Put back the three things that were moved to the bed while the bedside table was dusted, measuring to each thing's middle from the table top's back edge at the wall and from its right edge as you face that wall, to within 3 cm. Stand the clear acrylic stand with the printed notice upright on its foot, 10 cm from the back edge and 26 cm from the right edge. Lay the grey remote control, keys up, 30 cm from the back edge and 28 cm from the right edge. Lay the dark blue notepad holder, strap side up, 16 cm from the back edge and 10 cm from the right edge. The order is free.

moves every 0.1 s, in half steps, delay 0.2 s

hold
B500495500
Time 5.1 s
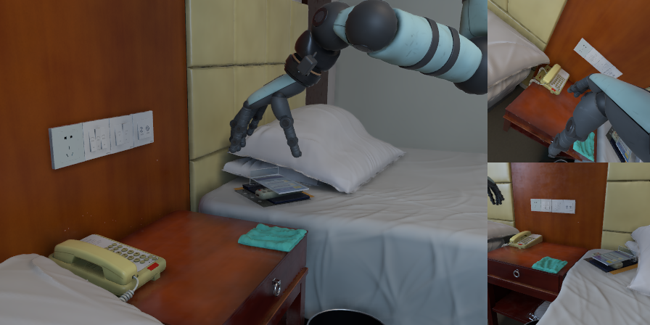C514 R507544450500600500409500542096t515488623i526605624m505606625r484606622l460602603e599508451

B501482500
B502470500
B502466500
B502476500
hold
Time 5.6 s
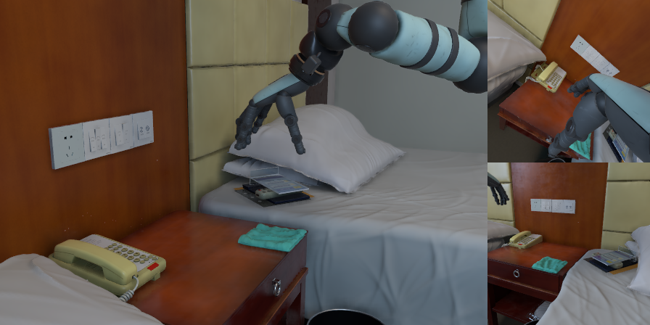C514 R511545461500600500409500542096t515488623i526605624m505606625r484606622l460602603e603508461

hold
hold
hold
hold
R501500502
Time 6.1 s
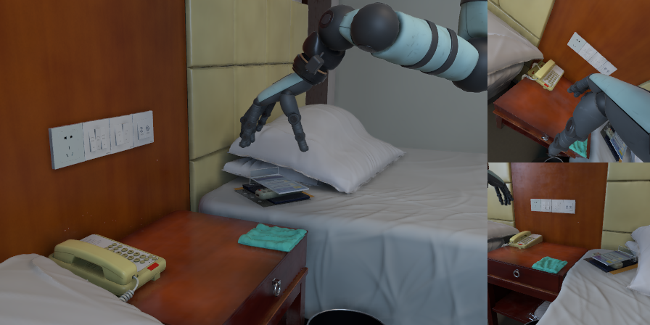C514 R511544462500600500409500542096t515488623i526605624m505606625r484606622l460602603e603508463

R502504511501502502500t500503501i500497501m500496500r500496500l501497501
R506508525504504502500t500507501i499493501m500493500r501493500l501495503
R511512547507508507500t500510501i499490501m500490500r501490500l501493503
R514518567509512511500t500511500i499490500m500490500r501490500l501494503
R520524584512514511500t500510500i499491500m500489500r501490500l501495502
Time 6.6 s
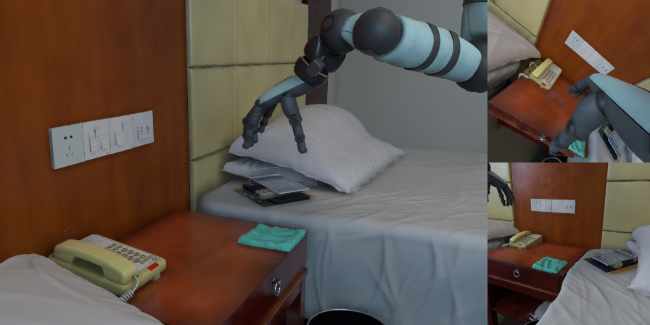C514 R512546468497600503411496545088t515495624i525598626m505599625r485599622l461597606e608509466

R519526594514514515500t500510500i499490500m500489500r501490500l501494502
R521528598515516517500t500511500i499490500m500489500r501489500l502492502
R524530598513516518500t500511500i499490500m500489500r501489500l502491501
R521528598513516518500t500511500i499490500m500489500r501489500l502490501
R522528599514516515500t500510500i499490500m500489500r501490500l502491500
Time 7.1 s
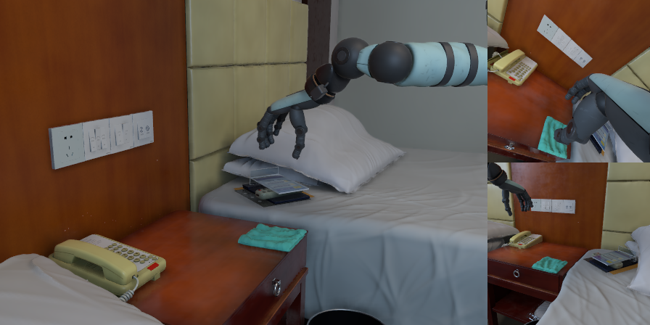C514 R517553494486598516419479555055t515512624i524582626m505582625r486582622l464585609e625508469

R520528601515516517500t500509500i499494500m500495500r500495500l502490500
R520528601515516517500t500504500i499494500m500495500r500495500l502490500
R522530599515516517500t500503500i500495500m500496500r500496500l501495500
R520528601517516515500t500499500i500498500m500499500l501497500
R520528601516518514500t500507499i500495499m500498500r500498500
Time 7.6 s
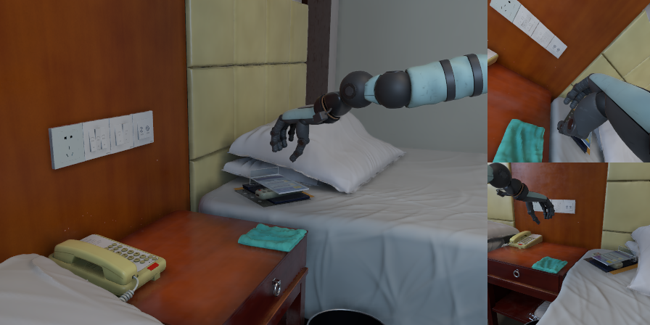C514 R522560519477593530431463562033t515522624i523571626m505571625r487572622l467571609e630507464

R520528601514518515500t500501500i500499500
R520528601515516517500t500502500i500499500m500499500
R520530601516516514500i500501500
R519530599514516515500i500501500
R518528597514516515500
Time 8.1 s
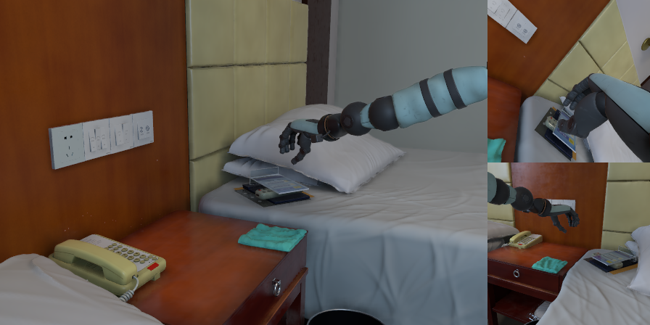C514 R528569551470582548450443565028t515525624i522567626m505569625r487569622l467570609e617509463

R520526589513516513500
R514520576511512510500
R511514552507508507500
R507510531505506504500
R502506511
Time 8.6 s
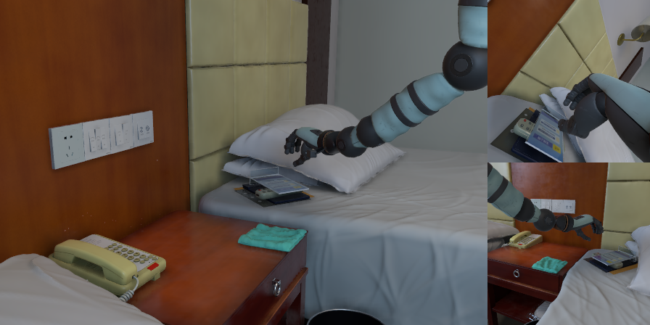C514 R532575573467573560465431564028t515525624i522568626m505569625r487569622l467570609e604508475

hold
R500500500
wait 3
R500498500
Re506510494
Re508516490
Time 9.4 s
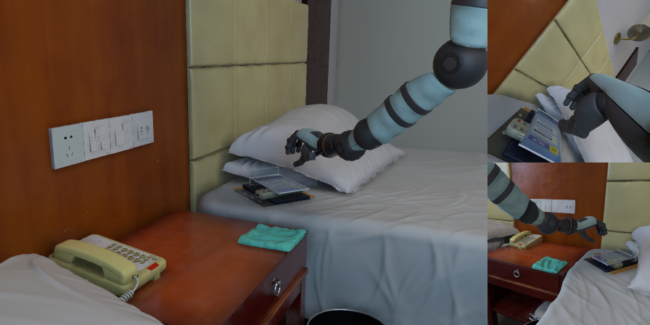C514 R533575575467572561466431564028t515525624i522568626m505569625r487569622l467570609e602508477

Re510520489
Re510520489
Re511522488
Re511524488
Re513528487
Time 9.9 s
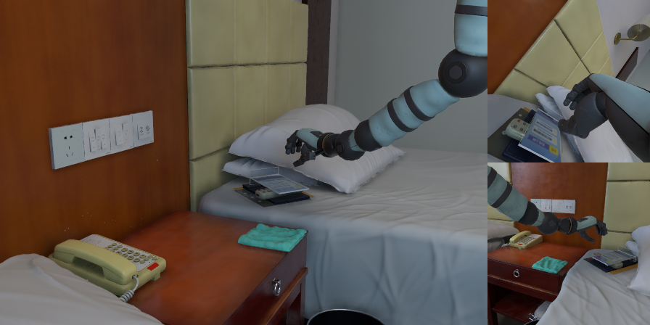C514 R533575575468572561466431564028t515525624i522568626m505569625r487569622l467570609e605513474

Re513532487
Re513534487
Re513534487
R500498500e513536487
Re513538487
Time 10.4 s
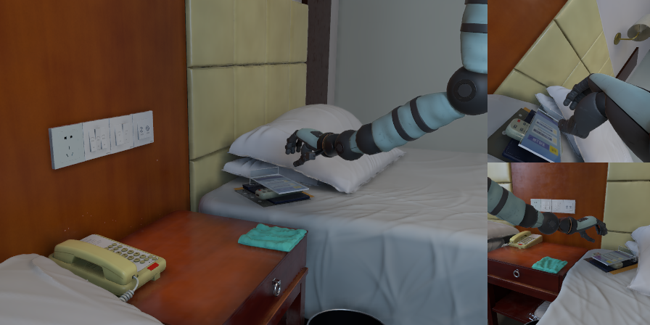C514 R533576575468572561466431564028t515525624i522568626m505569625r487569622l467570609e608522471

Re511540488
Re511540488
Re510540489
Re508540490
Re508540490
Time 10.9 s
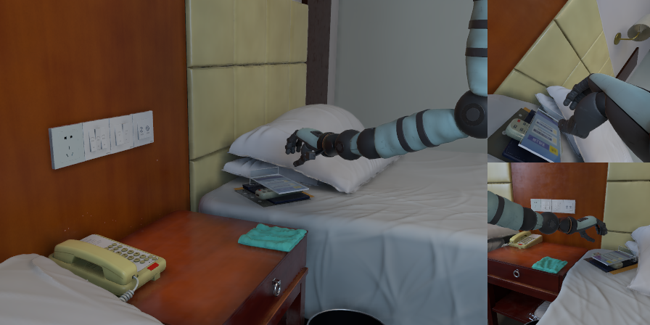C514 R533575575468572561466431564028t515525624i522568626m505569625r487569622l467570609e611530468

Re507540493
Re506540494
Re506540494
Re504540495
Re504540495
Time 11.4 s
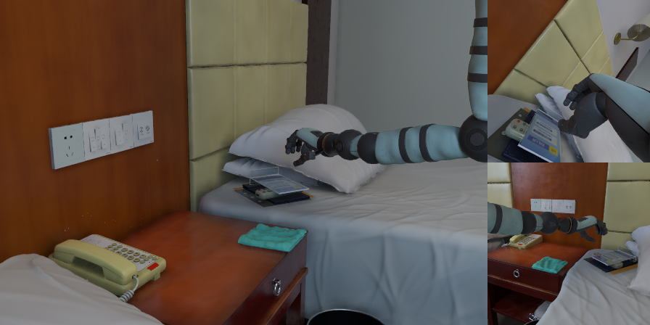C514 R533575575468572561466431564028t515525624i522568626m505569625r487569622l467570609e613544465

Re502540496
Re503540498
Re502540499
Re502540499
Re500540500
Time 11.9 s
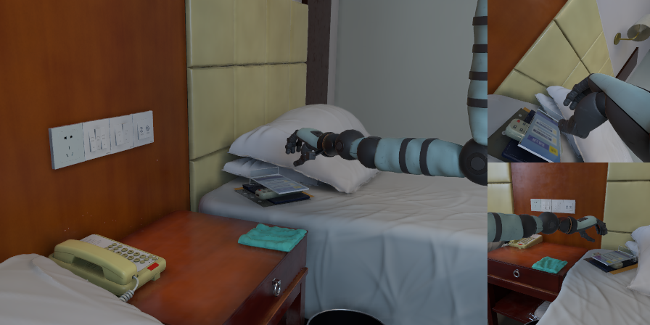C514 R533575575468572561466431564028t515525624i522568626m505569625r487569622l467570609e614555464

Re498540501
Re498540501
R500500500e498540501
Re498540504
Re496540505
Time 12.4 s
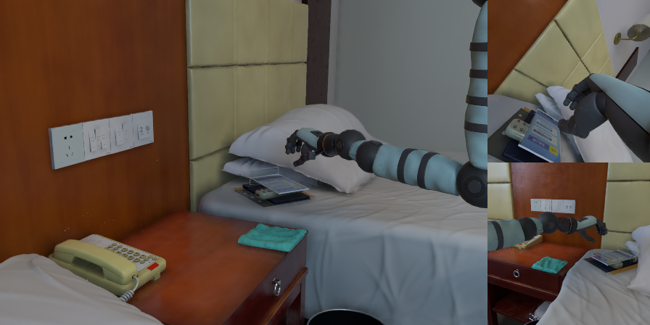C514 R533575575467572561466431564028t515525624i522568626m505569625r487569622l467570609e614566465

Re496534505
Re498528504
R500502500e498524504
Re498520504
Re498518504
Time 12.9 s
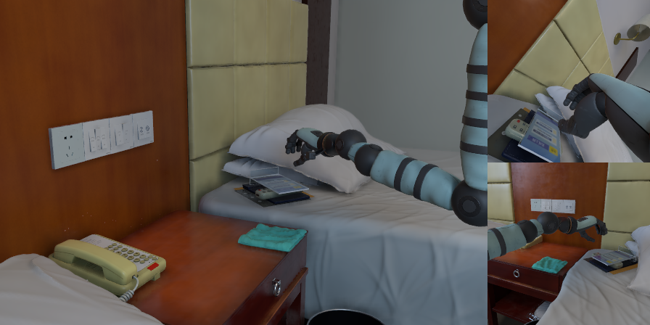C514 R533575575468572561466431564028t515525624i522568626m505569625r487569622l467570609e613575466

hold
Re498512501
hold
hold
hold
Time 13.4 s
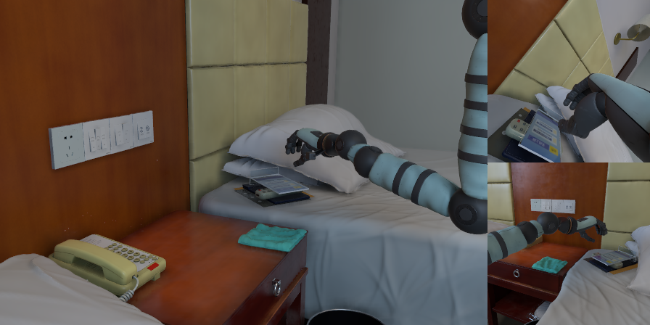C514 R533576575467572561466431564028t515525624i522568626m505569625r487569622l467570609e612578466

hold
R501510502501500502500
R504522502504500502500
R508540502508500505500
R512556504510502505500
R514568508513502506500
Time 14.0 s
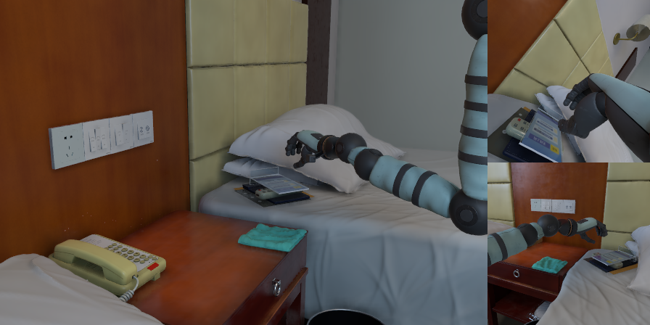C514 R533578575466570563467429562028t515525624i522568626m505569625r487569622l467570609e613579465

R513570509513500506500
R506566510509500506500
R500560512505500504500
R493542519
R489526524
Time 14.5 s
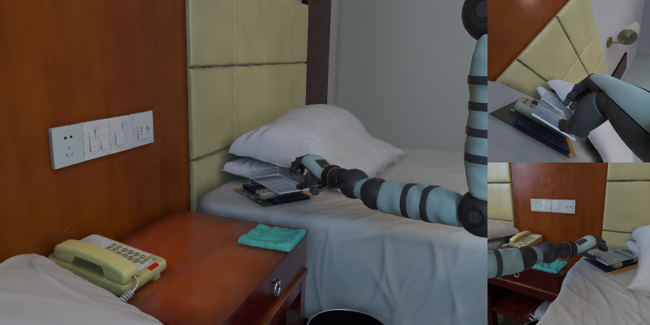C514 R536596578463562570472421555028t515525624i522568626m505569625r487569622l467570609e614579464

R486512527
R487504525
R489500521
R492500514t500501500i500498500m500498500r500498500l500498500
R495500508t500505500i499494500m500495500r500495500l501495500
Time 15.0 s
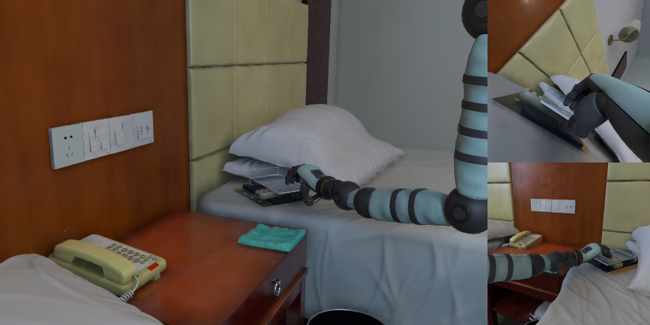C514 R533601584463561570472421554028t515525624i522568626m505569625r487569622l467569609e609579470

R499496503m500495500r500495500l501495500
R499488503t500499500i499494500m500495500r500495500l501495500
R496480505i499494500m500495500r500495500l501495500
R495466510i499494500m500495500r500495500l501495500
R492452514i499494500m500495500r500494500l501495500
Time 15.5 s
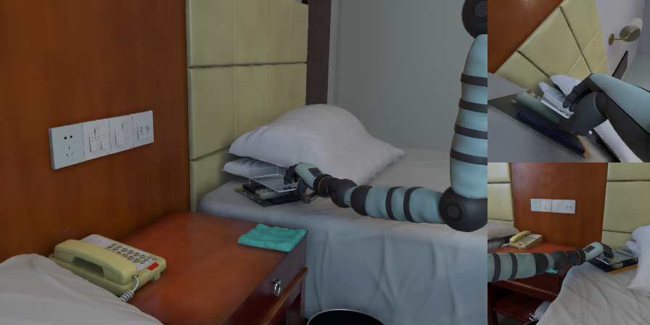C514 R532600586463561570472421554020t515527624i522561626m505563625r488563622l469563609e609579471

R489444521i499493500m500495500r500494500l501495500
R487444525m500494500r501494500l501495500
R486446527i500496499m500494500r500495500l501494500
R486452527t500504500i500496499m500499500r500495500l501495500
R488466522t501512497i499494497m500499498r501494500l501494500
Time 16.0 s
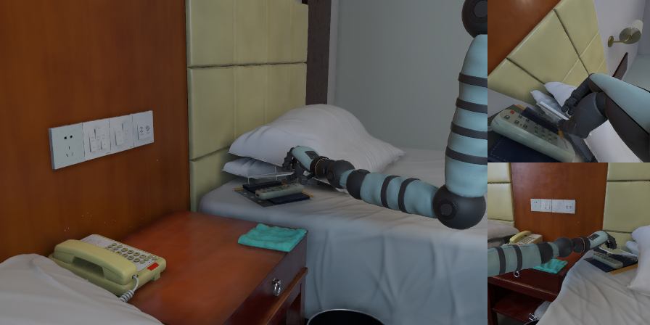C514 R529586591463561570472421554013t515525624i521552626m505554626r489554622l470555610e605578475

R492478514t502521494i499490495m500498497
R497490507t502526491i499486494m500493497
Rt502522492r500495497
Rt502520493i499485494r501494496
Rt502521492i499484492
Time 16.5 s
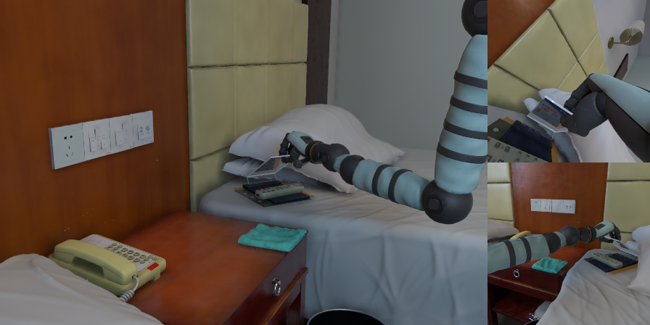C514 R527579596463561570472421554000t515534623i520548625m505549623r489549623l472549610e603578479

Rt503522492i499486493r500496498
Rt503523491r500497499
R500498500
R498488504497500499500
R496476509496500498500
R490454518491498494500
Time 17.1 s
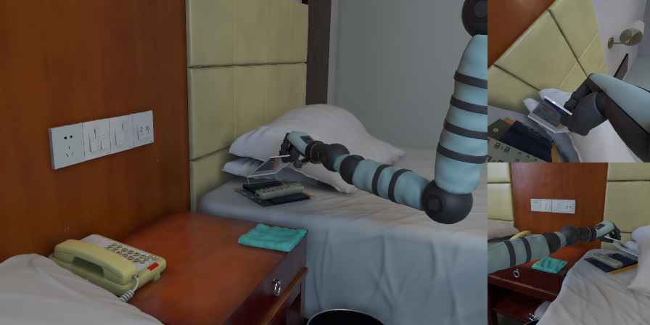C514 R527579596463562570471421555000t515534623i520547624m505548623r489548622l472548610e602578479

R482434521486496492500
R466424507482492490500
R451430481481486488500t502521492i499483492m500496498r500496498
R438454449484482489500
R434480428485480491500
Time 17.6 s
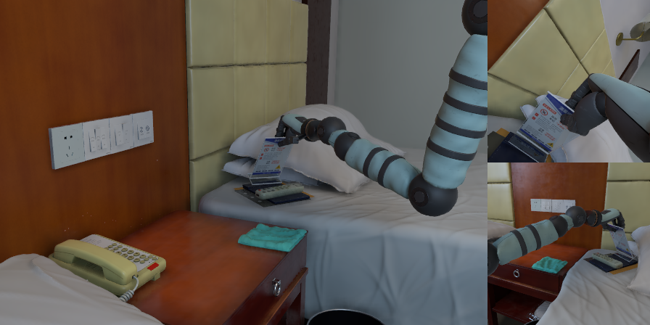C514 R521564598465572560463431562000t516535623i521549625m505549624r489547622l472549610e595575489

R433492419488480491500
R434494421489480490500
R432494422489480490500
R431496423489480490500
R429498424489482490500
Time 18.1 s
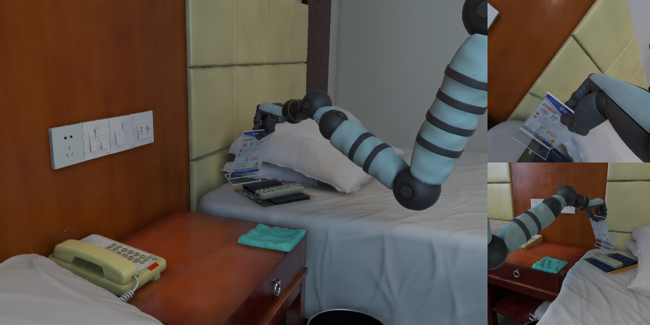C514 R503559577463582543445443562000t516535623i520548625m505548623r489547622l472549610e588573489

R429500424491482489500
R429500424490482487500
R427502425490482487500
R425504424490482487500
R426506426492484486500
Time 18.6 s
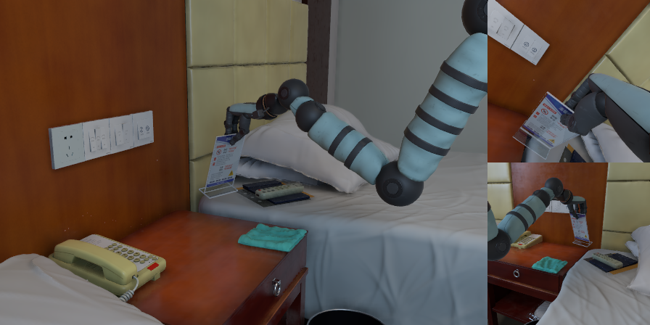C514 R483560555466590528430456555000t516535623i520548625m505548623r489547622l472549610e576570488

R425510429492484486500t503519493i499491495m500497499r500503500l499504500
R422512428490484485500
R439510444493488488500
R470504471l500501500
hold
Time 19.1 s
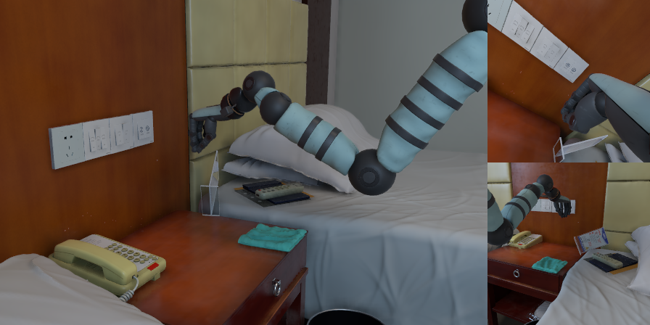C514 R462562535475595516417470547000t515541622i521549625m505547623r489547620l471552610e561562485

hold
Rt502512495i499491496m500498499r500501500
Rt501503499i500496498m500500501r500502501
Rt500495501i500501500m500502501r500502501
Rt500494501m500502501r500502501
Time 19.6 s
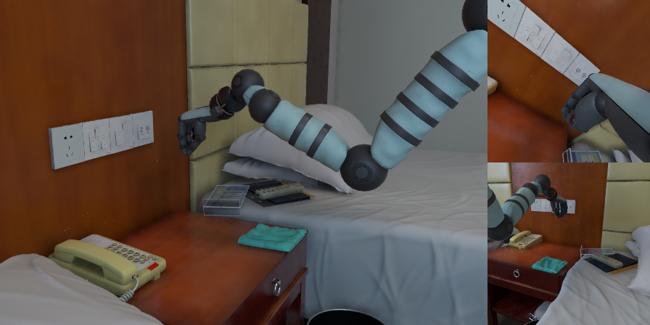C514 R461563533476596515416471546000t515541622i521549625m505548624r489548620l471552610e560562484

R502502503503496501500t500493501i501506501m500507501r499507501l499505500
R503504505503492501500t500490501i501514501m500511500r499513501l498510500
R508508509503488501500t500490501i501515501m500515500r499516501l497513500
R509510511506486501500i501513500m500512500r499511499l498508500
R509512511508482502500i501506500m500508501r499506499l499507500
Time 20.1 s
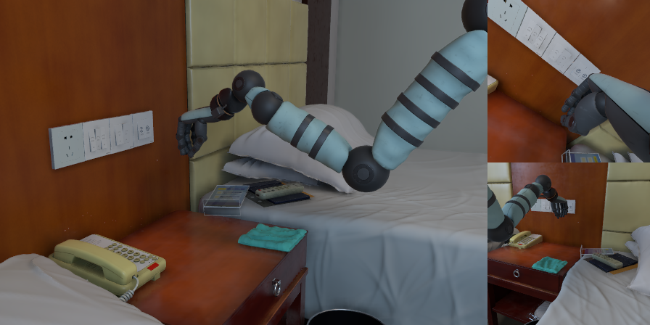C514 R461563534475596516414471542012t515531623i522559626m505557625r488559622l469559610e564563487

R509516511508478502500
R511520514508478502500
R515520517510474501500r500501500
R516522518513470501500l500501500
R517524523513468501500
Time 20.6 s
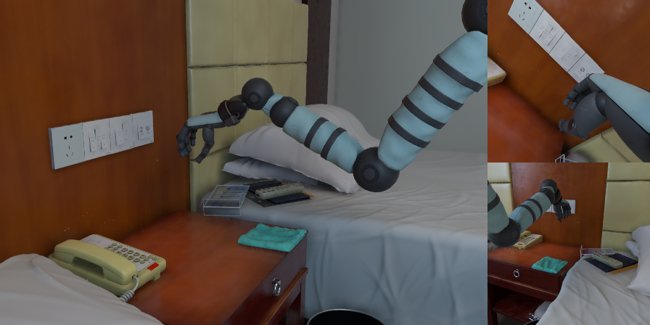C514 R464567538471594519408467522027t515525624i522568626m505567626r487568621l468568610e570565495

R517524523514466500500
R517524523514468500500
R518526522514468500500
R518524522516468499500
R518522524516470499500
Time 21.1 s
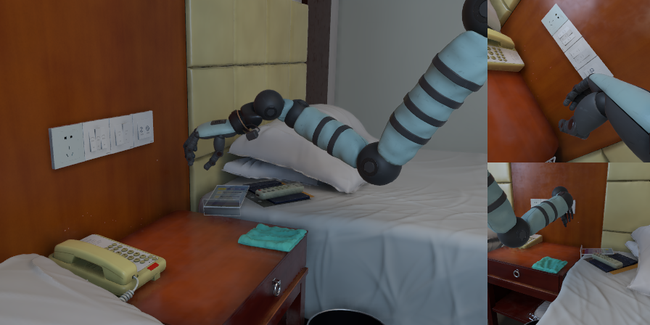C514 R469574543464591522407466489027t515525624i522568626m505568626r487568621l467569610e574563504

R517524523516470499500
R518524522518470498500
R518524522518470498500
R517522523518470498500
R517522523519470500500
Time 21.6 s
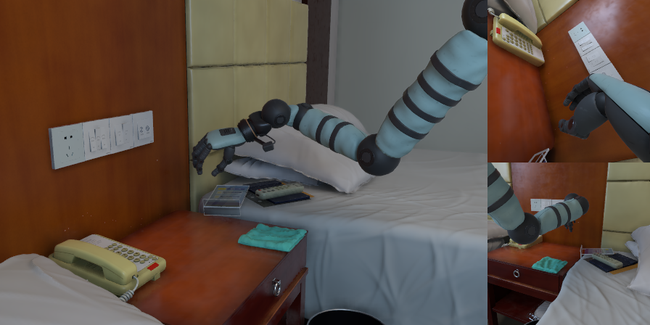C514 R473581550458587525415471457027t515525624i522568626m505568626r487568621l467569610e575559513

R518524522519470500500
R518526522520472497500
R517524523521472496500
R517522523521472496500
R518524522520472497500
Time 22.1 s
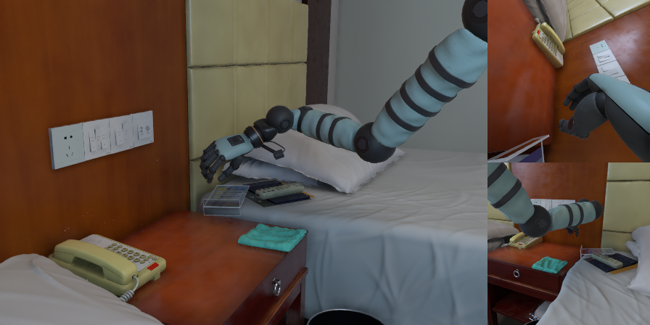C514 R478587556451582528431482430027t515525624i522568626m505568626r487568621l467569610e574552521

R518524522521474496500
R517524523522474498500
R514522519520476497500
R513518518518478496500
R510514513515484498500
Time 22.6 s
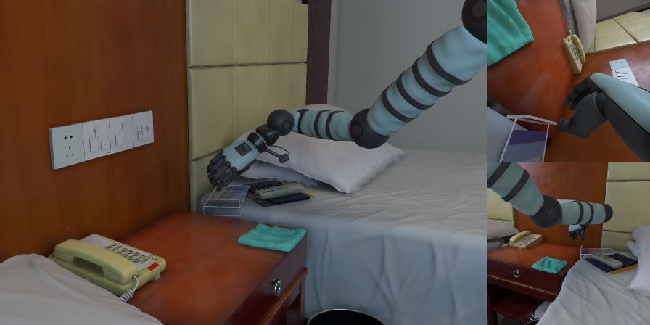C514 R483594562445577531451500413027t515525624i522568626m505568626r487568621l467569610e573545528

R507510507509490499500
R505506504
hold
hold
hold
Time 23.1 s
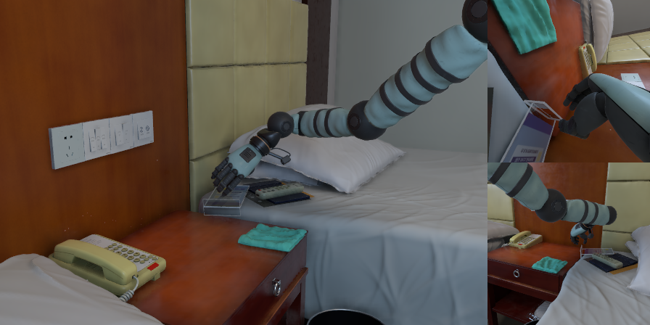C514 R485596565442575532461509408027t515525624i522568626m505568626r487568621l467569610e573543531

R498506501
R498516501
R496524500502500499500
R496530500
R496532500
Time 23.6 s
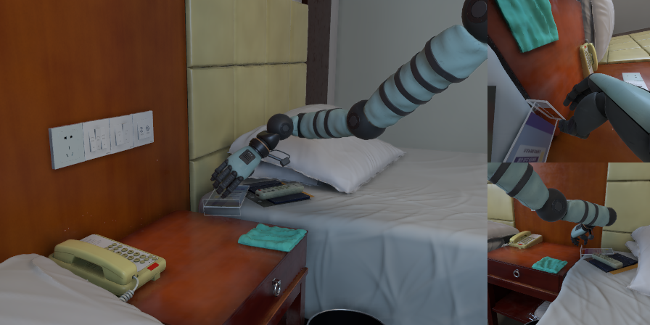C514 R484599565443575532461510408027t515525624i522568626m505568626r487568621l467569610e572543530

R497530502
R497526502
R496520500
hold
R500502500
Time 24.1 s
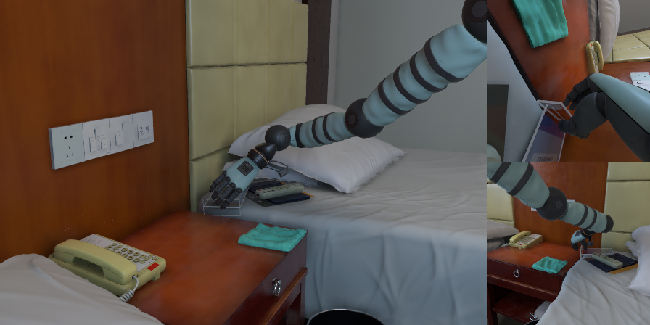C514 R483607565443575532461510408027t515525624i522568626m505568626r487568621l467569610e571541531

hold
Ri500497500m500497500r500499500l500498500
Rt500504501i499493500m500494500r500496500l501495500
Rr500496500l501495500
Rt500504500i499493499m500494499r500496500l501494500
Rt500506500i499493500m500494500r500496500l501494500
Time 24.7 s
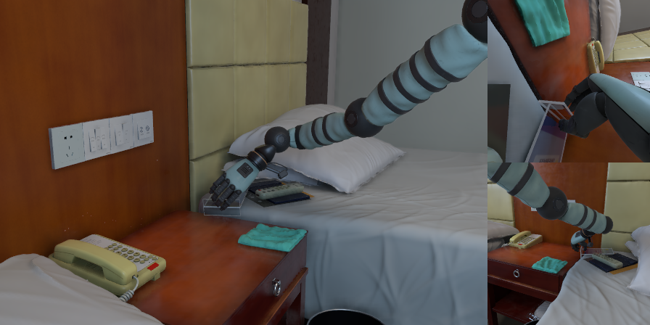C514 R483607565443575532461510408019t515528625i522562626m505563626r488565621l468565610e571541531

Rt500506500i499494500m500495500r500496500l501494500
Rt500505500i499494500m500495500r500496500l501494500
Rt500506500i499494500m500494500r500495500l501494500
Rt500506500m500499500r500495500l501495500
Rt501505499i500496499m500498499r500495500l501495500
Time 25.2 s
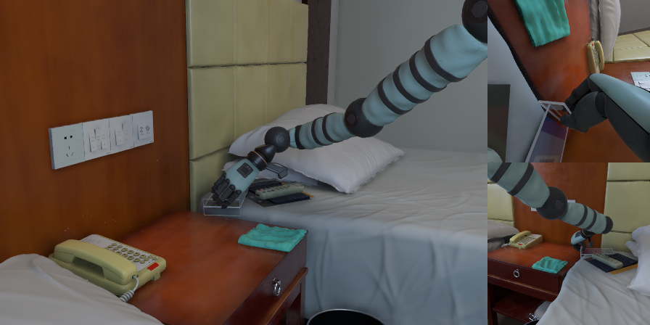C514 R483607565443575532461510408004t515535625i521553626m505555626r488559621l470556610e571541531

Rt502515494i499492496m500495497r501493500l501495500
Rt503525489i499486494m500492496r501492500
R500498500t504527487i499485492m500491495
R500492500502500499500t504527488i499483493m500490496r500495498
R502484499503502498500i499482492m500491496r500495497l500499499
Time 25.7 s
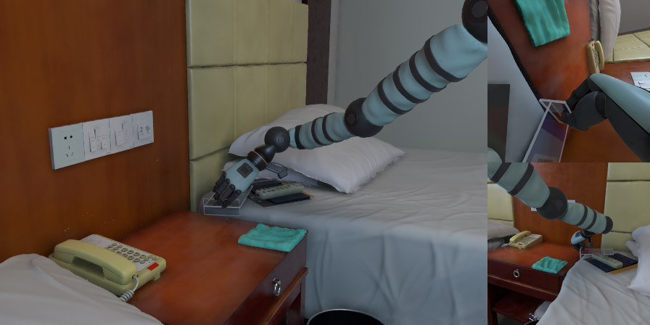C514 R483607565443575532461510408000t515538624i521552626m505554625r489551623l471549610e571541531

R501472497506506499500r500496498
R501464494511508498500i498481491r500499500
R503462493512508497500
R501462494512510497500
R501472497510508496500m500493497r500497499
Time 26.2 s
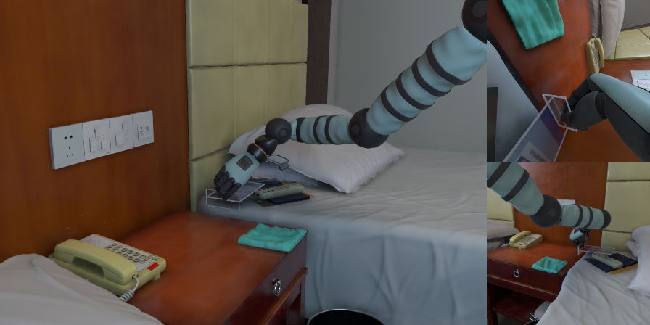C514 R484599565446574541457517411000t516538624i521553626m505552625r489548621l472548609e573549525

R501482497506506499500
R500492500
R500498500502500499500
hold
hold
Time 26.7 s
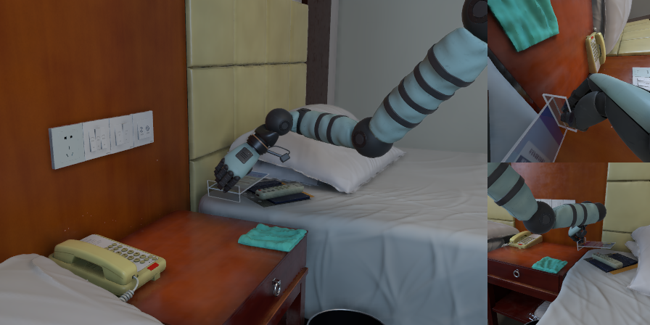C514 R484595564449573547453522415000t516538624i521553626m505552625r489547621l472548609e574552522

R500498500500504500500
R501498502502508499500
R500496504502516499500t501526488m500494496
R500494504502524499500
R501492506502530499500
